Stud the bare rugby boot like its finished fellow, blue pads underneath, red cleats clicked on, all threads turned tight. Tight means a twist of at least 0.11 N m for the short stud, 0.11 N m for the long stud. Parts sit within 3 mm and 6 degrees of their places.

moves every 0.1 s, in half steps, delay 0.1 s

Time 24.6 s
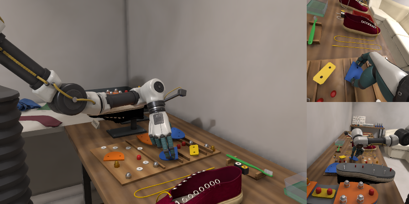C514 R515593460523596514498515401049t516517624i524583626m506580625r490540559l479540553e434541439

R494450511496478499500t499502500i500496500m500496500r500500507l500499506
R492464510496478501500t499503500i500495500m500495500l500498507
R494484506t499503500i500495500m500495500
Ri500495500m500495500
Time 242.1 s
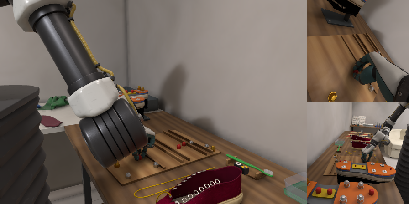C514 R487598458500600500548500588008t515535624i524556626m507559625r490540561l479540555e482538356

R497486501
R497484501r500501497l500501498
R497488501
hold
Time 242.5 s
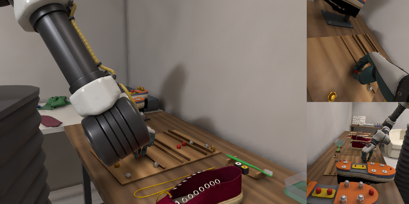C514 R487595458500600500548500588008t515535624i524556626m507559625r490540558l479540553e483537356

Rr500501499l500501499
hold
hold
R497478503500498500500t501512496m499493497r499501499l500501499
R494458506500496500500
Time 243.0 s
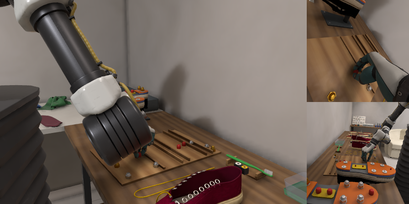C514 R487595458500600500548500588008t515535624i524556626m507559625r490541557l478541552e483537356

R482440521500492500500
R465432538498486499500
R450428556500480500500
R440432566500476500500
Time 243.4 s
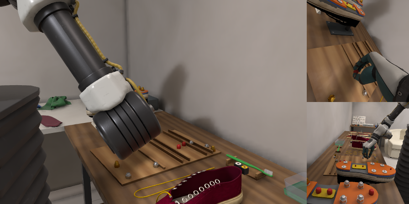C514 R481581464500600500540500592008t515535624i524556626m506558625r489542556l478542551e486537362

R434438570500474500500
R432442571500472500500
R434446572500472500500
R434446570500472500500
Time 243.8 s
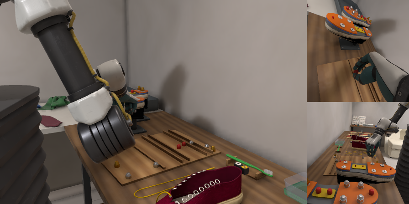C514 R470571477500600500524500597008t515535624i524556626m506558625r489542556l478542551e475545374

R434446570500474500500
R432446571500474500500
R431446573502472501500
R431448573502472501500
